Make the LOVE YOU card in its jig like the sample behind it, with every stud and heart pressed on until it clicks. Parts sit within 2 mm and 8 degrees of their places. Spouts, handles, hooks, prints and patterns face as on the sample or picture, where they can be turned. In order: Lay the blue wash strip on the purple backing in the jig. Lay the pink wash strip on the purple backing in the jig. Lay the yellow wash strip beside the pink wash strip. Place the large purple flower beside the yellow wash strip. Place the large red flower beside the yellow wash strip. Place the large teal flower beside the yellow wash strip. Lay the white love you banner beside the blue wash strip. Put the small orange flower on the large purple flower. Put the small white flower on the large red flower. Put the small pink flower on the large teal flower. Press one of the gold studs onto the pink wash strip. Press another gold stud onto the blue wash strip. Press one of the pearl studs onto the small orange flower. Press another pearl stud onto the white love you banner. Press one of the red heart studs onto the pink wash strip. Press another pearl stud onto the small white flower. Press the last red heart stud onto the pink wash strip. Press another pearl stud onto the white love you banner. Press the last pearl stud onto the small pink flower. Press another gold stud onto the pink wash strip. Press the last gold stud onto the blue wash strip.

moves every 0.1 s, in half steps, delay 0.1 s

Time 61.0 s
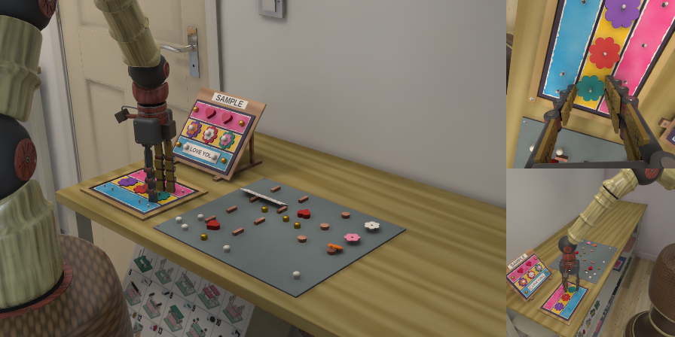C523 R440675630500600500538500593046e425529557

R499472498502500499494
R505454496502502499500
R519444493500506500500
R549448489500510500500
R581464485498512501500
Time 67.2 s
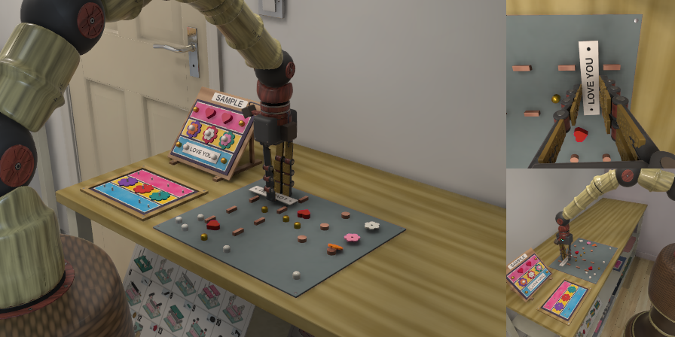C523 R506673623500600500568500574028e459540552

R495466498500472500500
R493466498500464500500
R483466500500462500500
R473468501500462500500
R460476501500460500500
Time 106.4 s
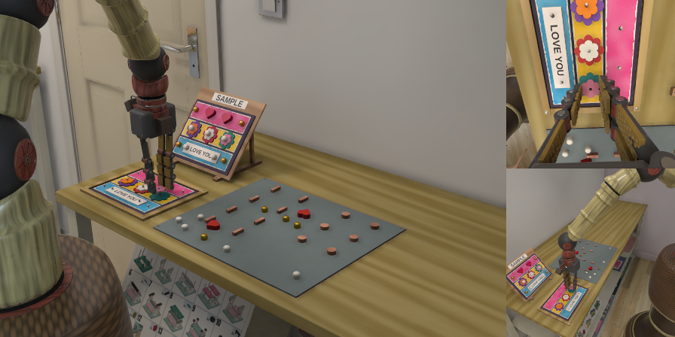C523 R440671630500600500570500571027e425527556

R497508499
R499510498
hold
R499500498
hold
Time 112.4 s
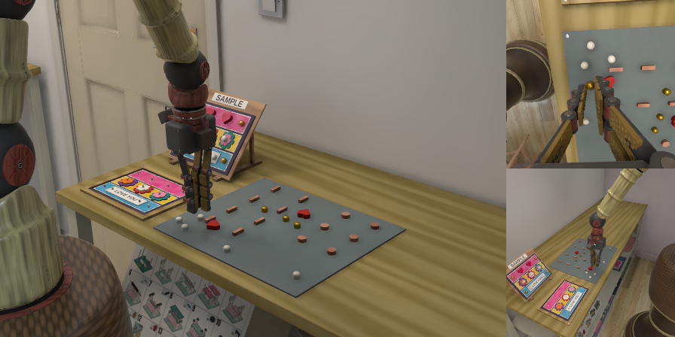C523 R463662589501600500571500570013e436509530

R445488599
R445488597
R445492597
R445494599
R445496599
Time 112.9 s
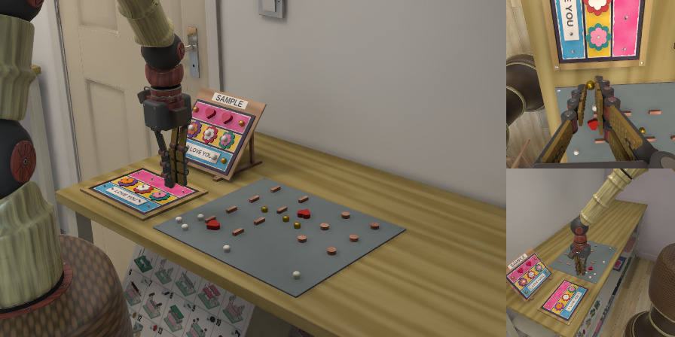C523 R449660615500600499571500570013e428515543

R445498599503498501500
R445500599
R447502597
R448504594
R449506592
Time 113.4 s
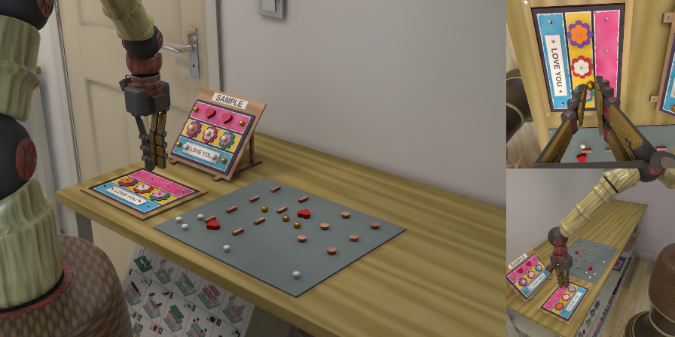C523 R436661642500600499570500571013e422527557

R455512583
R460516573
R470522555
R477522538
R488522519
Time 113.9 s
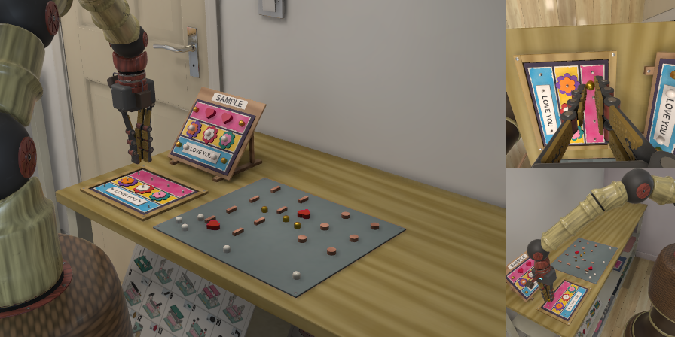C523 R426666661500600499570500571013e417542569

R492518509
R497512503
R499508498
R499502496
R499500496
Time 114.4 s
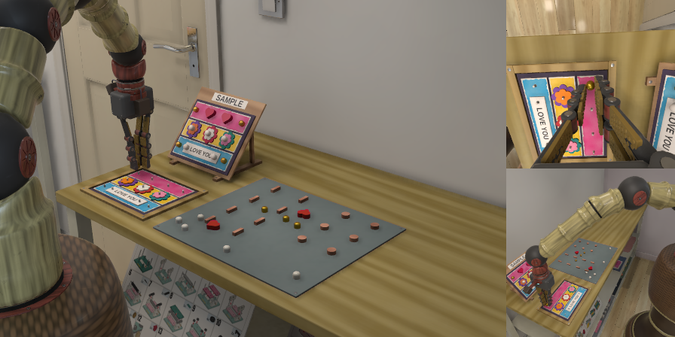C523 R424671664500600500570500571013e416547572

hold
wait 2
R501500496
R502504495
R504508494
R502506495
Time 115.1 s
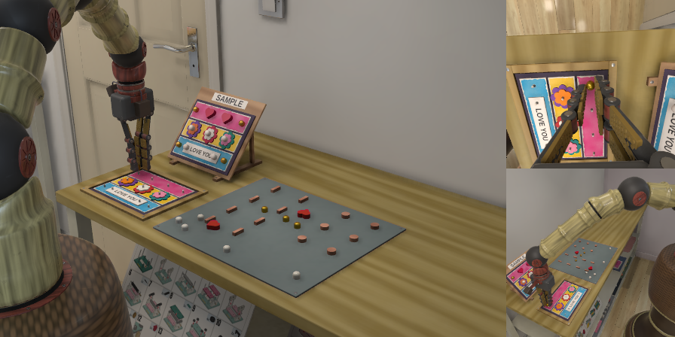C523 R425672663500600500570500571013e416548572

R501506496
R499506496
Re500516517
hold
hold
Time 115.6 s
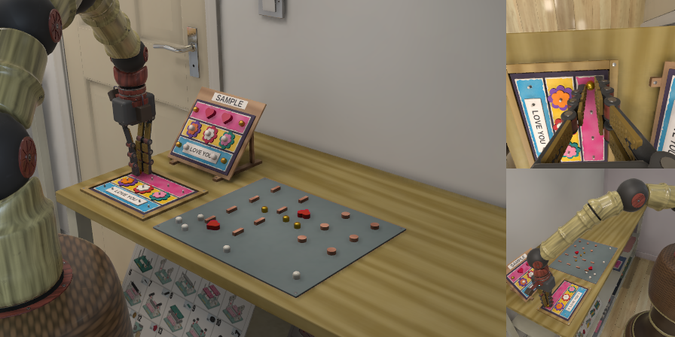C523 R425674663500600500570500571013e416549573

hold
R499508496
R499520496
R500532494
R499540492
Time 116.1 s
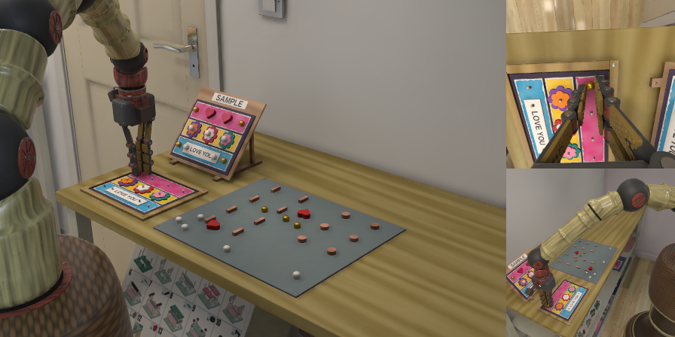C523 R425675663500600501570499571013e416549573

R499540492
R499540492
hold
hold
R500518494
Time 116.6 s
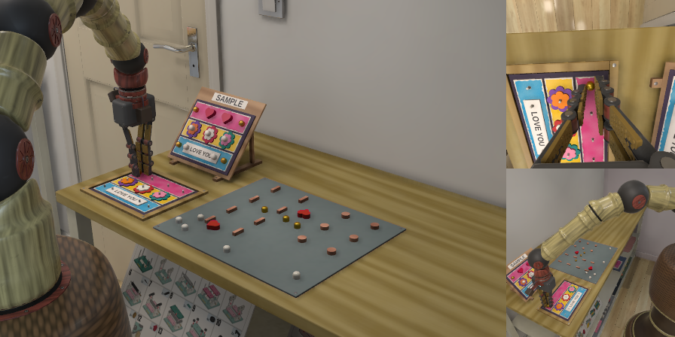C523 R425675663500600501570499571013e417551574

R499500496497500499510
R499496496497500499508
hold
R500496494502500499500
hold
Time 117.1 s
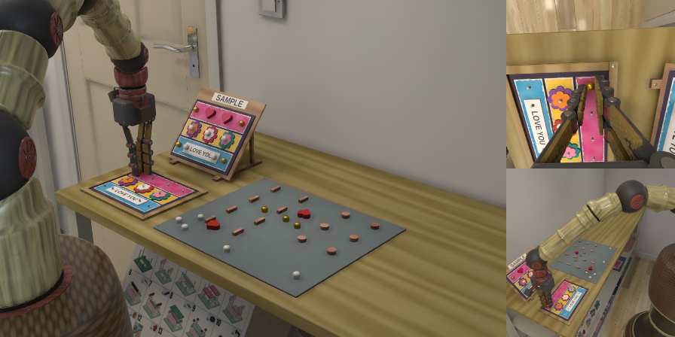C523 R425675664500600500570500571017e416550573

R500496494
R498494494
R499484496
R499470496500500500503
R506450492
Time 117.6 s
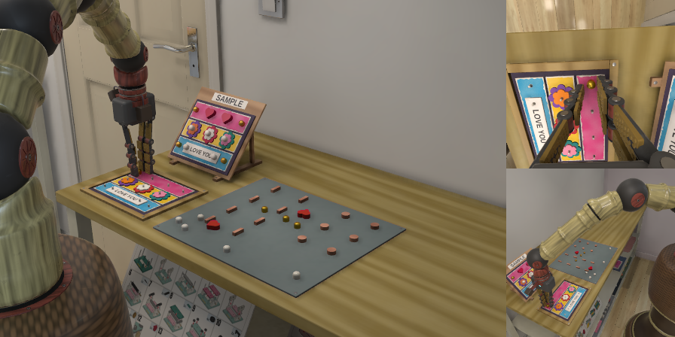C523 R425674663500600500570500571021e416549573

R518438483
R545442464
R572456446
R590474431
R596484429
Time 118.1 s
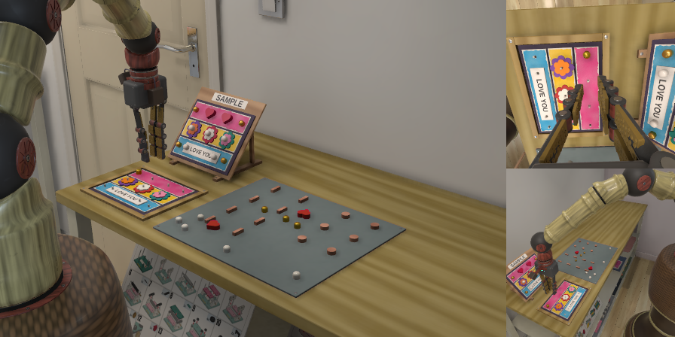C523 R436662655500600500570500571024e421537567

R594490428
R594492428
R594492428
R595496427
R596498429
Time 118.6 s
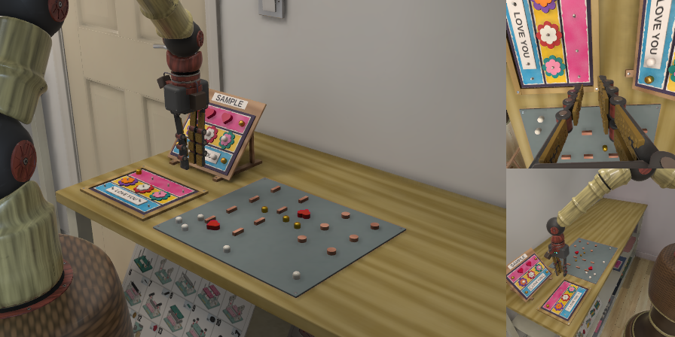C523 R461660637499600500570500571024e433528556

R596500429
R594504428
R590504431
R582508436
R573512443
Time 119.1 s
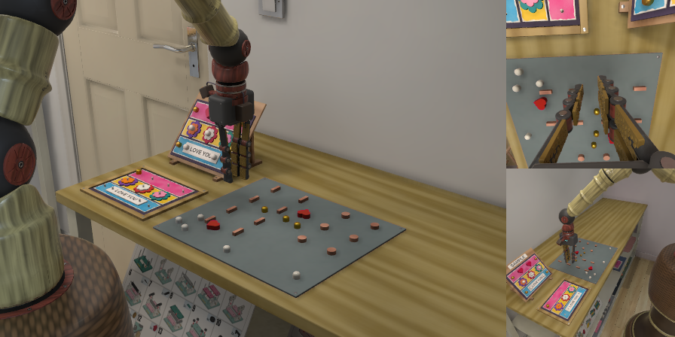C523 R487662618499600500570500571024e448525546

R558516455
R543520466
R526520478
R514518487
R506512492
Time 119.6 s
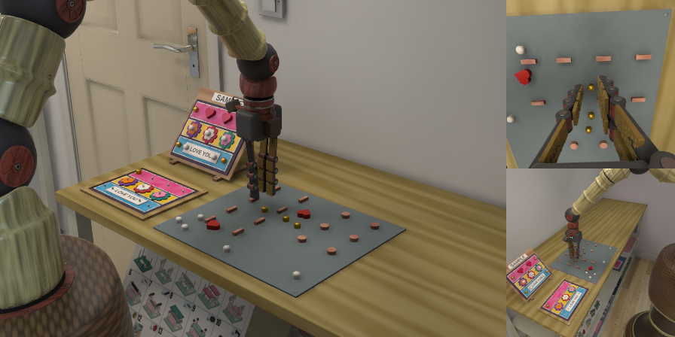C523 R497667611499600500570501571024e454527544

R501506496
hold
R497496499
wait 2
R499504498
R499512498
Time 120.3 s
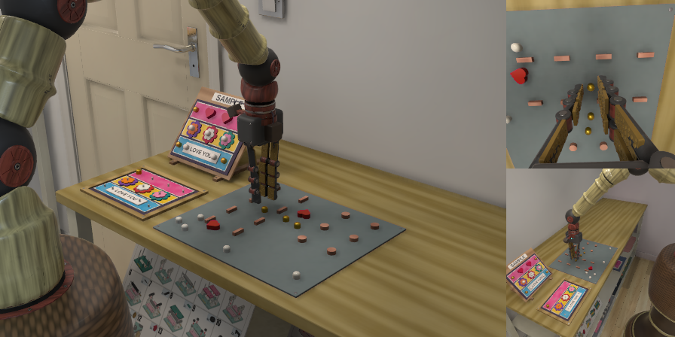C523 R498669610500600500570500571024e455528545

R499518496502502499500
R497520497
R497518497
R499514498
R499506498
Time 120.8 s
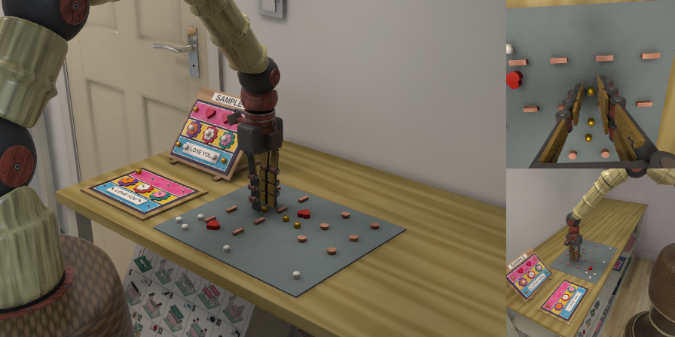C523 R498674610500600500571500570024e456531546

hold
hold
R499494496500500500476
hold
R499496498
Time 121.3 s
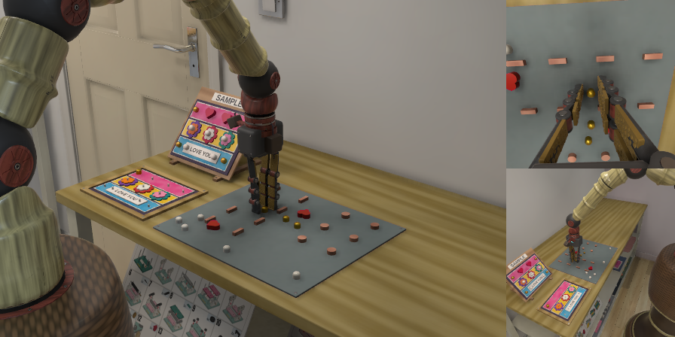C523 R498675610500600500571500570024e456532546

hold
hold
hold
hold
hold
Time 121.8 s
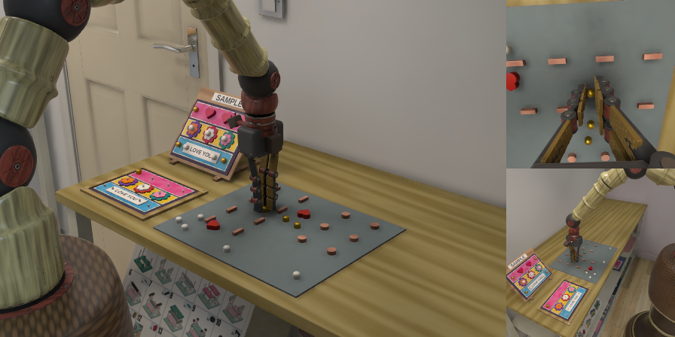C523 R498675610500600500571500570013e456532546

R499494496
R499484496
R497470499
R490450501
R477440506
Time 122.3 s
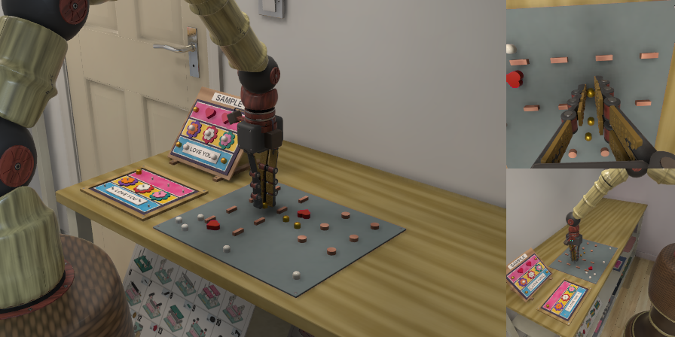C523 R498672610500600501571500570013e455530545

R447442518
R416458531
R395474540
R390482544
R388486543
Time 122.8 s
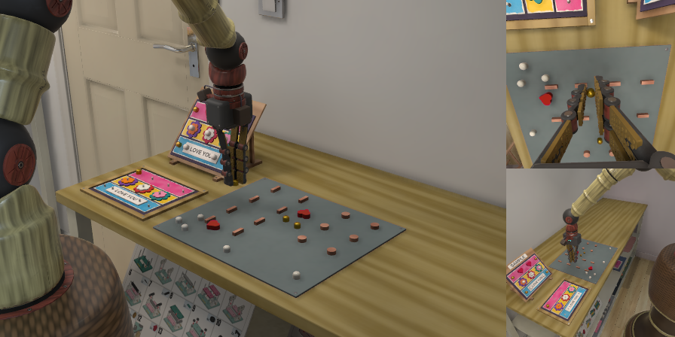C523 R477661619501600500571499571013e442522546

R389490540
R389494540
R390494542
R388496543
R388498543
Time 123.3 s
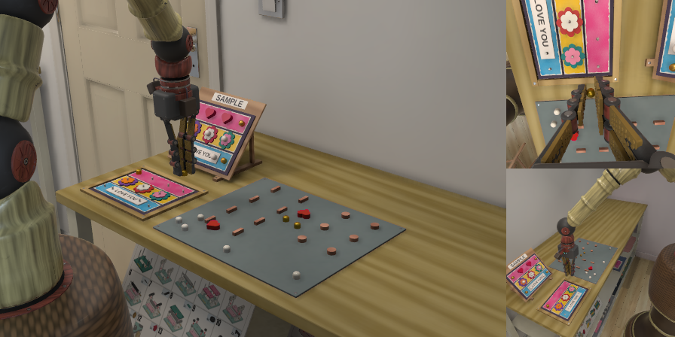C523 R451660629501600500571499570013e430522551

R388500543
R390500544
R394506541
R397510538
R404514535501498502500
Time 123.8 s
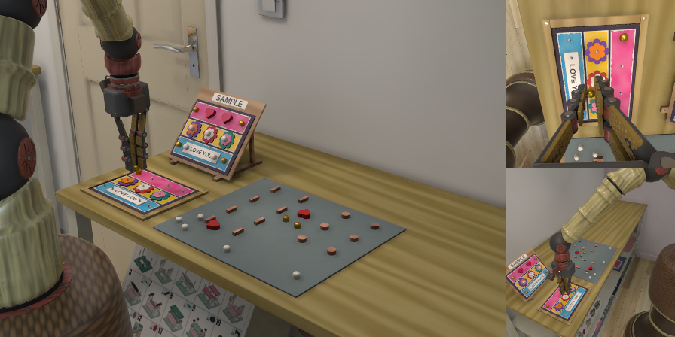C523 R421662642501600500571500570013e413527559

R416516531
R434520525
R455522516
R473522507
R486520503
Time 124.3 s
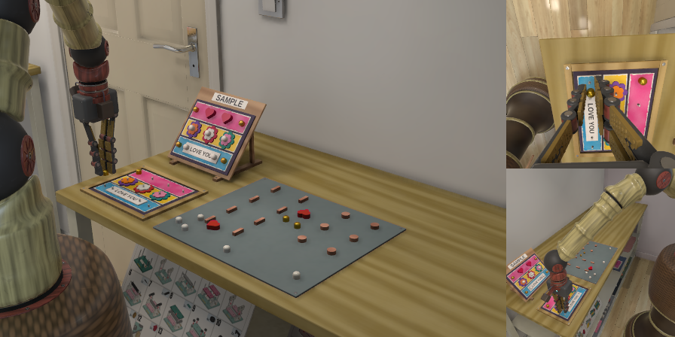C523 R406668648500600500570500571013e406533564

R494514500
R497508499
R497504497
hold
hold
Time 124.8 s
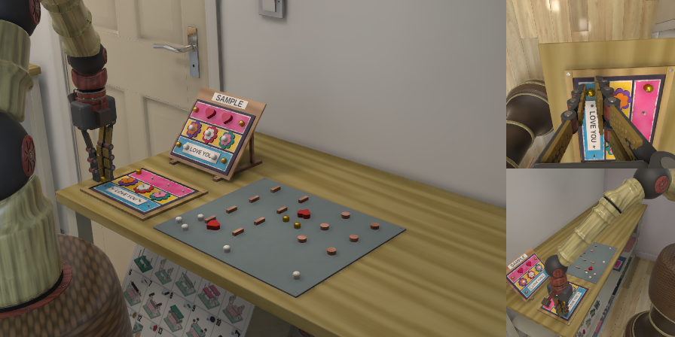C523 R405671648500600500570500571013e406535565

hold
R502500499
R502504499
R503508497
R502508495
R501506496
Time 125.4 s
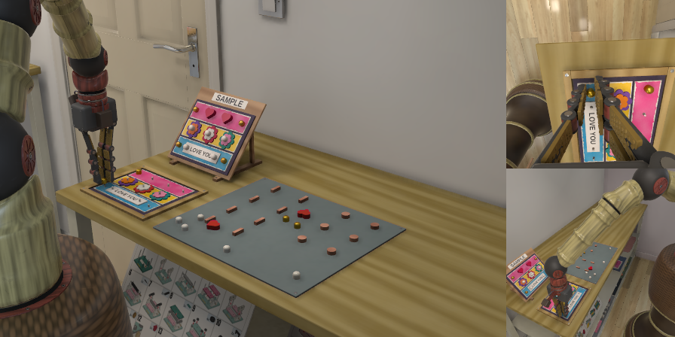C523 R405673648500600500570500571013e406537566

R499504496
R499506496
hold
hold
R499496498
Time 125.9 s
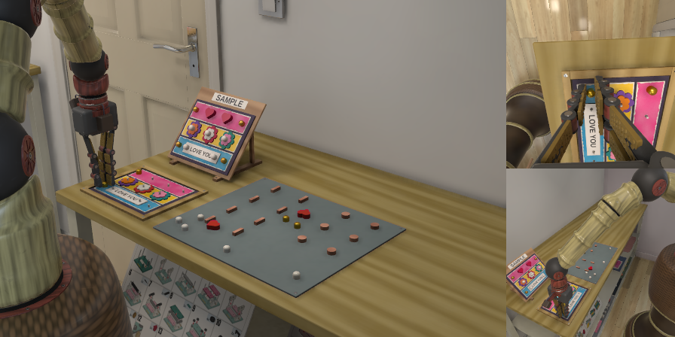C523 R405675648500600500570500571013e406537566

R499498498
R499506496
R499516496
R498528494
R500536494
R500536494
hold
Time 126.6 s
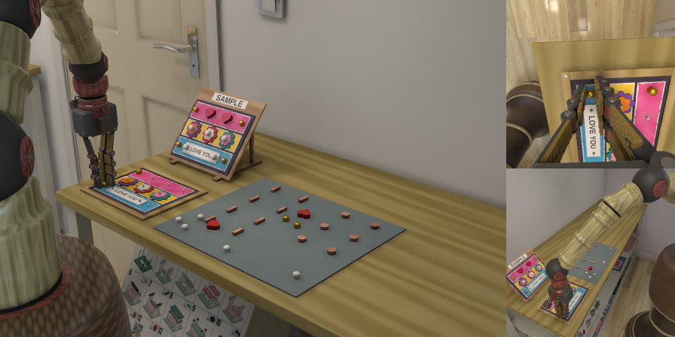C523 R405675648500600500570499571013e406539567

hold
R501514496
R499500496500500500510
R499496498500500500508
hold
